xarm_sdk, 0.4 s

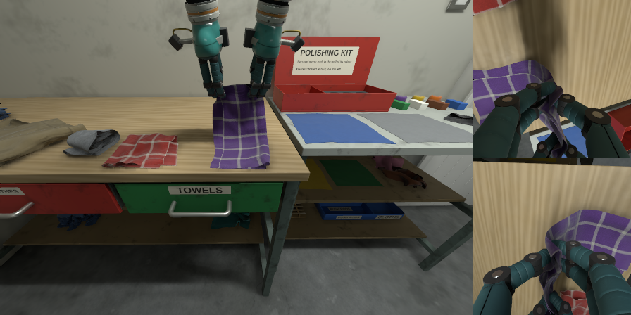R 664 -48 958, 29 12 -95, -94 -14 -30, 0, tips 0 -8 143, 12 5 144, -12 5 145. L 660 46 960, 29 -10 -95, 94 -13 30, 0, tips 0 5 147, 12 -4 147, -12 -5 148. Base. Head 0 33. Camera 197 0 1055, 84 0 -54, 0 -100 0
right.set_servo_cartesian([663.8, -48.0, 957.8, -162.5, 4.1, -80.1])
right.set_gripper_position(0)
right.move_thumb(0.0, -7.6, 142.6)
right.move_index(11.5, 4.9, 144.3)
right.move_middle(-11.5, 4.6, 144.8)
left.set_servo_cartesian([659.9, 46.4, 959.8, 162.4, 3.6, 81.3])
left.set_gripper_position(0)
left.move_thumb(0.0, 4.5, 146.6)
left.move_index(11.5, -4.0, 147.3)
left.move_middle(-11.5, -5.5, 147.6)
base.move(0.0, 0.0, 0.0)
head.move(0.0, 33.0)

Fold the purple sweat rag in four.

right.set_servo_cartesian([668.3, -47.4, 953.1, -162.3, 4.0, -80.2])
right.move_thumb(0.0, 6.5, 135.3)
right.move_index(11.5, -6.0, 139.1)
right.move_middle(-11.5, -7.1, 139.5)
left.set_servo_cartesian([664.5, 46.2, 953.9, 162.3, 3.5, 81.3])
left.move_thumb(0.0, -18.9, 133.0)
left.move_index(11.5, 14.2, 137.9)
left.move_middle(-11.5, 13.9, 137.9)
base.move(0.1, 0.0, 0.0)
